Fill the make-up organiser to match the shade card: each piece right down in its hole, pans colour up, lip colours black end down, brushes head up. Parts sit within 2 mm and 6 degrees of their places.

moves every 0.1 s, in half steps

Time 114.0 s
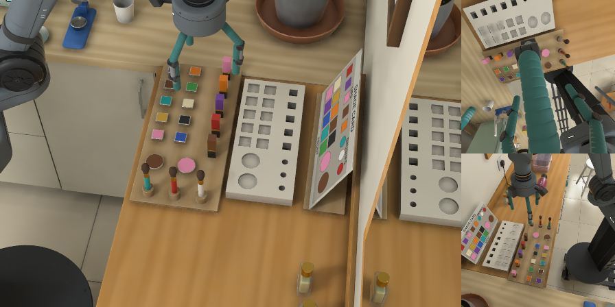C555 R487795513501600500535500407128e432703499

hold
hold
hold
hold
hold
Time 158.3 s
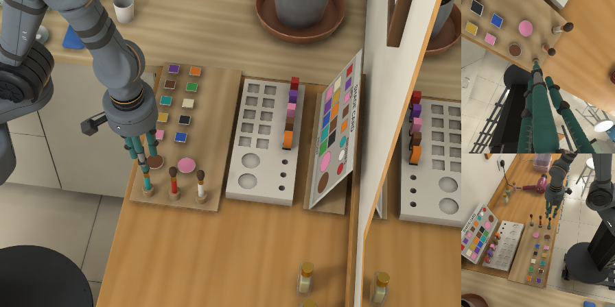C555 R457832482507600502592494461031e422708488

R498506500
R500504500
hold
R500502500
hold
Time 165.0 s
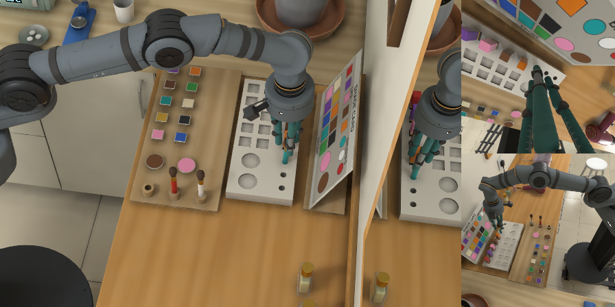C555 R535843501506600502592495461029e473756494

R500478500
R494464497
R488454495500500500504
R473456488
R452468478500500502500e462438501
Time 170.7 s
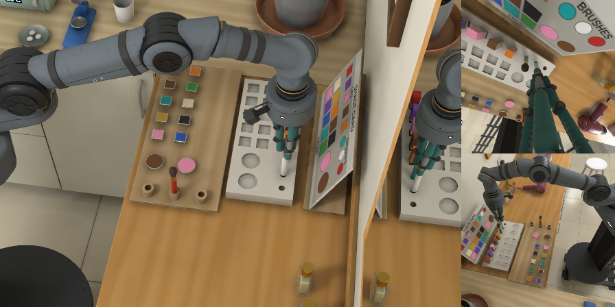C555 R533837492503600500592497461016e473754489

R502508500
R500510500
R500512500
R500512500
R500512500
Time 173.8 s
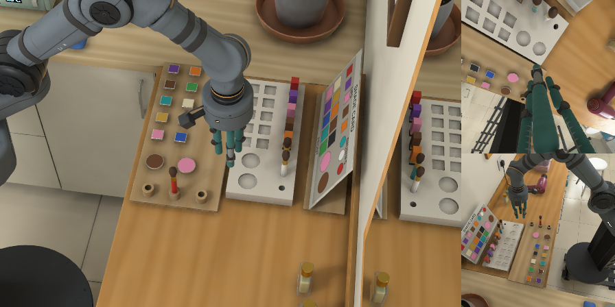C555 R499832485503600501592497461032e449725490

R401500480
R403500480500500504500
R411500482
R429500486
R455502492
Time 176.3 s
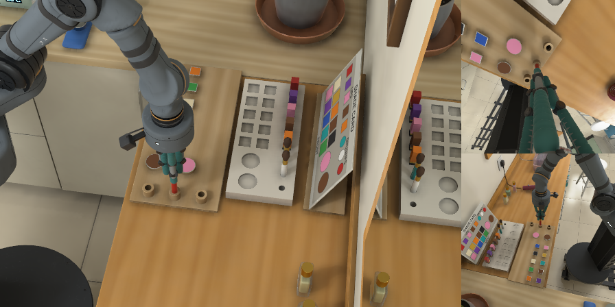C555 R472842479501600501592499461016e440720488

R502472500
R506462501
R516460499
R542472502
R570488504
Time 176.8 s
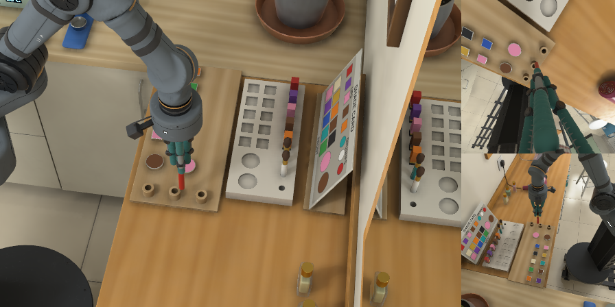C555 R478833480501600500592500461016e437717489

R594500506
R606502507
R610502505
R610500505
R612500508
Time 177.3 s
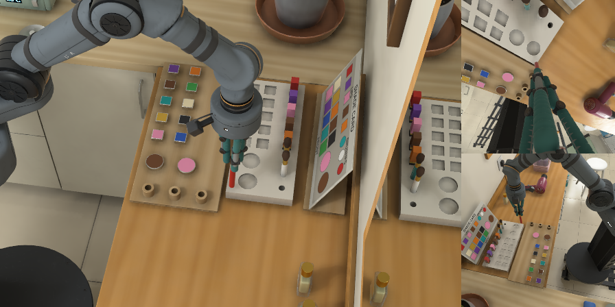C555 R507833481499600500592501461016e455729487

R610502505
R604502505
R594502504
R568504504
R540508501
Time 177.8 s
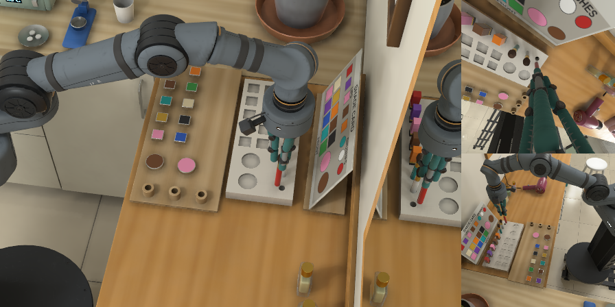C555 R531834483500600500592500461016e472749483

R518510502
R506510501
R502508500
R500508498
hold
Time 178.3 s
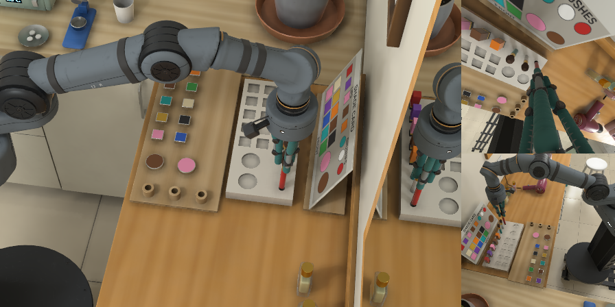C555 R532836483501600501592499461016e473752482

hold
hold
R500502502
R502504502
R502506502
R500510500
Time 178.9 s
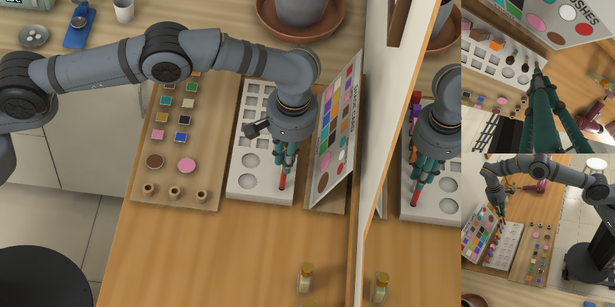C555 R532837483501600501592499461016e474753483

R500510500
R500510500
R500512500
R500512500
R500510500
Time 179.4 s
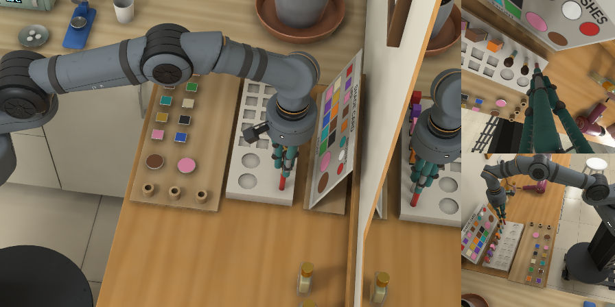C555 R532840483501600501592500461016e474754483

R500510500
R500512500
R500512500
R500510500
hold
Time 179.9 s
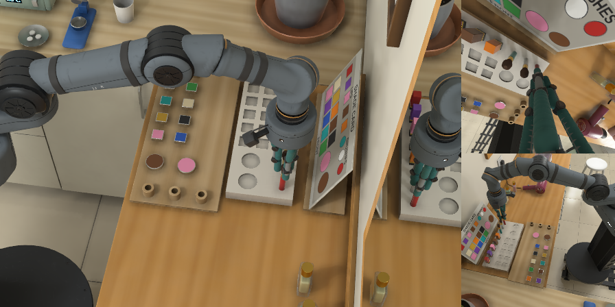C555 R532843483501600501592500461016e474756483

hold
R502502500500500500512
hold
hold
hold
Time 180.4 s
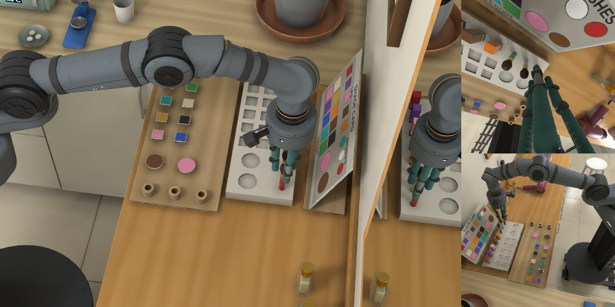C555 R532843483501600501592500461028e474756483

R500496500
R500486500
R498472500
R496458504
R489450511500500500514
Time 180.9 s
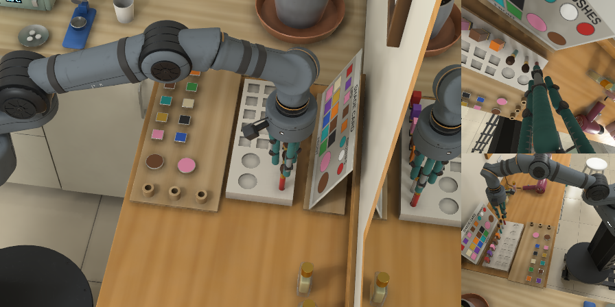C555 R532836483501600501592499461028e473753483

R474456528
R458466547e464446541
R444482563e457446555
R436494573e453450558
R433500575
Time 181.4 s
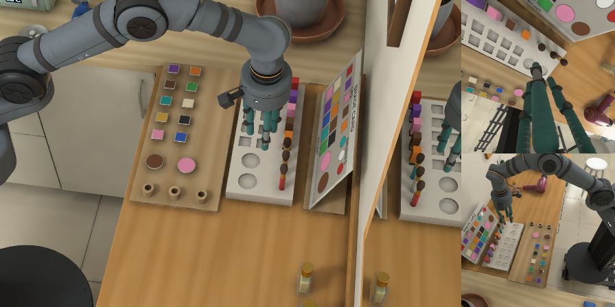C555 R518830499502600501592499461042e463738494

R434500573
R434500571
R434500573
R433502575
R433506575
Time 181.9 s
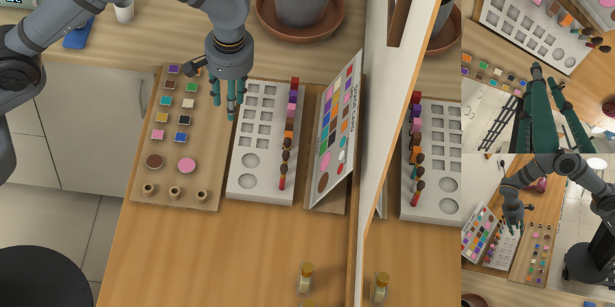C555 R500831519502600501592499461042e450728508

R433518575
R436530573500500500500
R436540573
R438546571
R447552562
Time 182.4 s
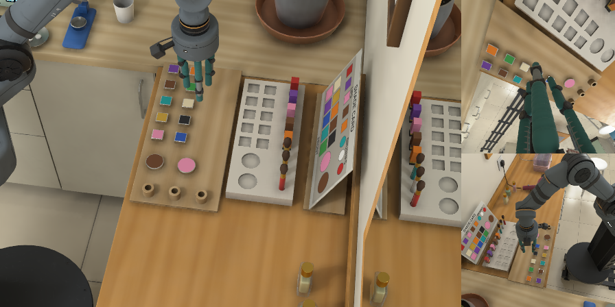C555 R482841539502600501592499461042e441727522

R458554549
R473554530
R487552515
R496546504
R500538502
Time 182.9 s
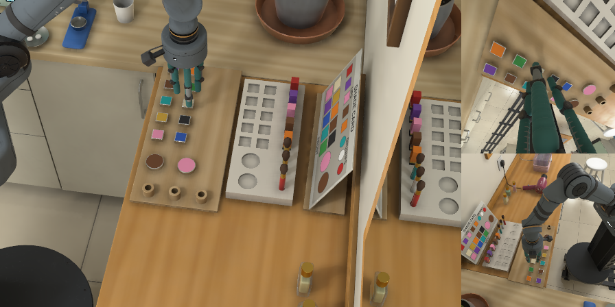C555 R477855545501600501592499461042e442734530

R502528502
R500518500
hold
hold
R502502500
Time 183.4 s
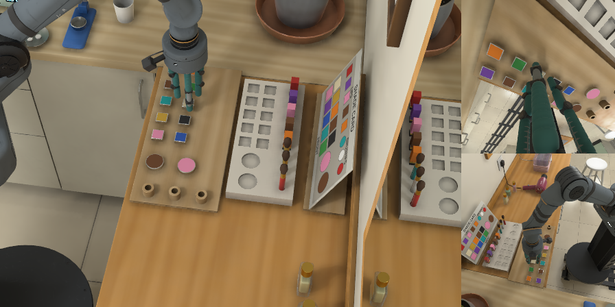C555 R478858545502600501592499461042e444737531

R502510500
R502516502
R502516502
R500512500500500500485
R500506500
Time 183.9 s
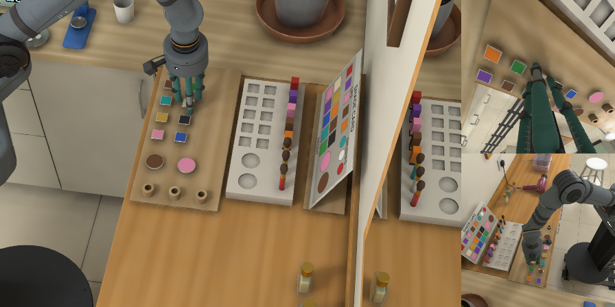C555 R478862545501600501592499461041e446740531

R502504500
hold
R500502500
hold
R500502500500498500494
hold
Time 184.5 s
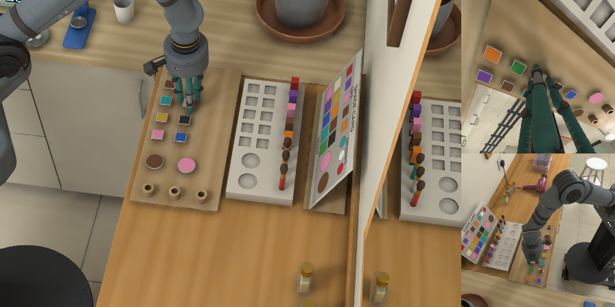C555 R478862545501600501592499462032e446740531

R500502500500500500500
R502500500
R508488501
R520472504500500498500
R547462508502500496500
R575462512503500494500
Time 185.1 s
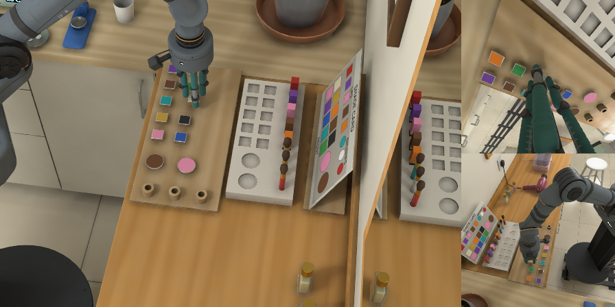C555 R483857546503600502592498462031e446738530

R597476518504500494500
R605492519505500492500
R611500520505500490500
R609502521505500490500
R605502521507500491500
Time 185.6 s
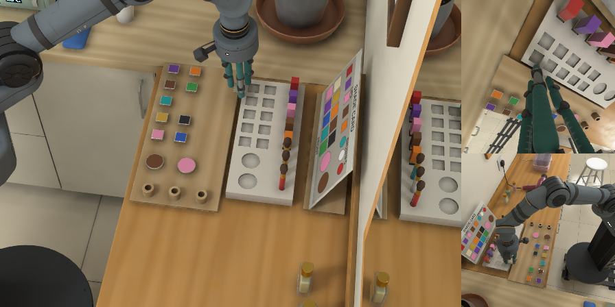C555 R511853551509600504592494462031e458751528

R595502518507500491500
R569502512505500492500
R542502508503500494500
R518504506
R506506503
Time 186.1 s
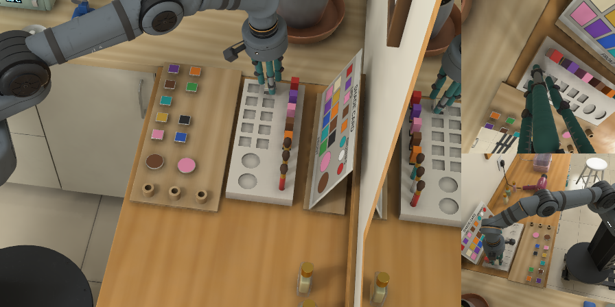C555 R527854554513599507592490461031e465766525

R502506502
hold
hold
hold
R498502500
R500504500500502500500
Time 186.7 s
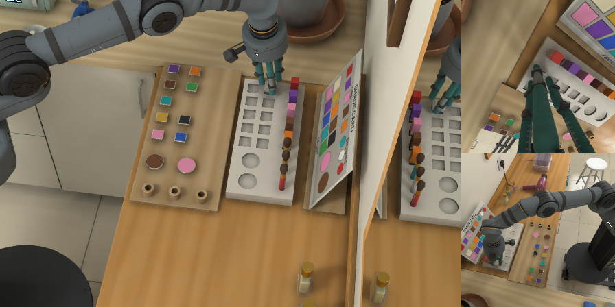C555 R527855554514599507592490461031e465767525

R500506500500504500500
R500508500
R500510500
R500512500
R500510500
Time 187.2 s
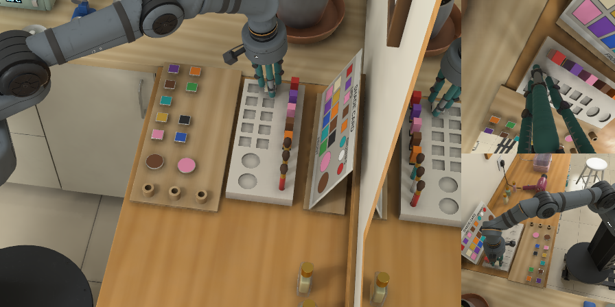C555 R527857554514599507591490460031e465768526

R500506502
hold
R500500500
hold
hold
R500500500500502500510
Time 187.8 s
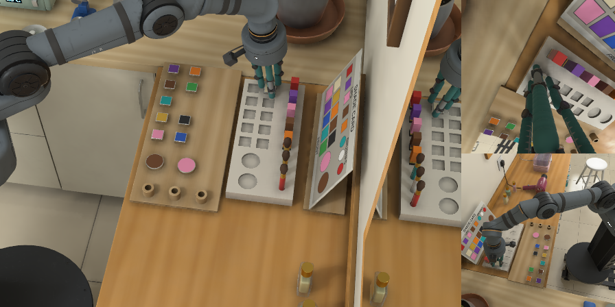C555 R527858554514599507591490459031e465769526

R500500500500502500506
hold
hold
hold
hold
R498492498
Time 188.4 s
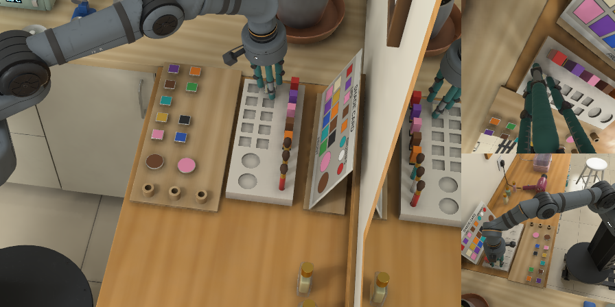C555 R527858554514599507591490459038e465769526

R490484495500498500504
R473480488
R454480476500500502500e474432504
R433486466498500504500e462424501
R415496459496500506500e460426497
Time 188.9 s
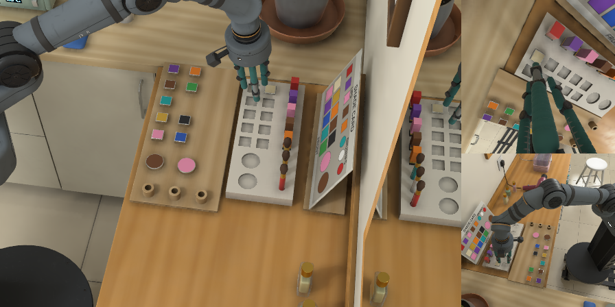C555 R515853548513599507591491460042e459753526

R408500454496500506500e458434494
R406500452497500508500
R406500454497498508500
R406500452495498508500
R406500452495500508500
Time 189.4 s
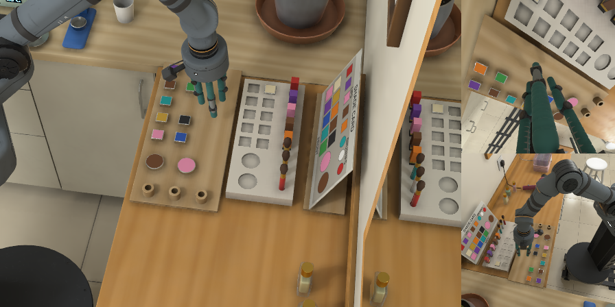C555 R490853535508600505592494461042e448736522

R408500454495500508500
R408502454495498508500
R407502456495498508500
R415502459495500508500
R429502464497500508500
